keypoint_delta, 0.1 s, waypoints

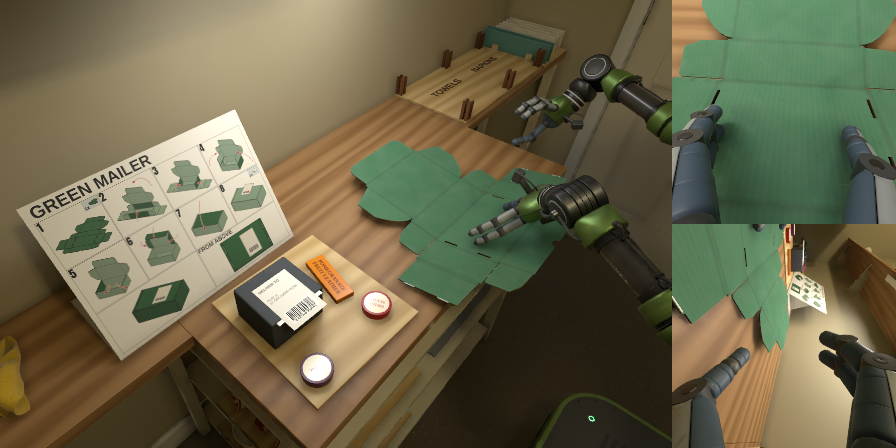R 482 608 1026, -90 20 -39, -14 -98 -17, 76, tips 0 -47 145, 12 46 147, -12 46 147. L 360 681 748, -51 76 40, 67 5 74, 126, tips 0 75 145, 12 -74 147, -12 -74 146. Base. Camera 720, 1 68 73, 100 -1 0

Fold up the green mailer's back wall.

R428533505508491468516479478t500501500i500500500m500500500 L506537494490489509490488509t500500500m500500500 B500500500
